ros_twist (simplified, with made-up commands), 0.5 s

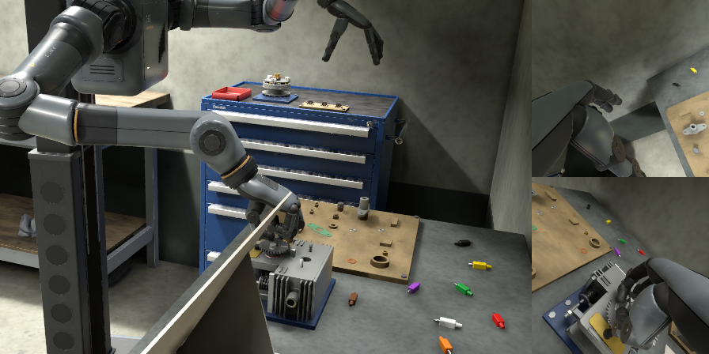R 475 -483 90, 4 3 -100, 100 4 5, 0, tips 16 36 107, 25 57 109, 6 44 68, -13 40 60. L 605 -12 363, 0 0 -100, -100 0 0, 96, tips 17 13 122, 29 -106 123, 6 -107 125, -18 -107 121. Base. Camera 523 -1417 522, -7 95 -32, 99 9 4

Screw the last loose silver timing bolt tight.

right_twist: {linear: {x: -0.002, y: -0.004, z: 0.002}, angular: {x: -0.01, y: -0.01, z: -1.90}}
right_gripper: {position: 0.000}
right_thumb: {thumb_x: 0.000, thumb_y: 0.000, thumb_z: 0.000}
right_index: {index_x: 0.000, index_y: 0.000, index_z: 0.000}
right_middle: {middle_x: 0.000, middle_y: 0.001, middle_z: -0.005}
right_ring: {ring_x: 0.000, ring_y: 0.001, ring_z: -0.002}
left_twist: {linear: {x: 0.000, y: 0.000, z: 0.000}, angular: {x: 0.00, y: 0.00, z: 0.00}}
left_gripper: {position: 0.096}
left_thumb: {thumb_x: 0.000, thumb_y: 0.000, thumb_z: 0.000}
left_index: {index_x: 0.000, index_y: 0.000, index_z: 0.000}
left_middle: {middle_x: 0.000, middle_y: 0.000, middle_z: 0.000}
left_ring: {ring_x: 0.000, ring_y: 0.000, ring_z: 0.000}
cmd_vel: {linear: {x: 0.000, y: 0.000}, angular: {z: 0.000}}
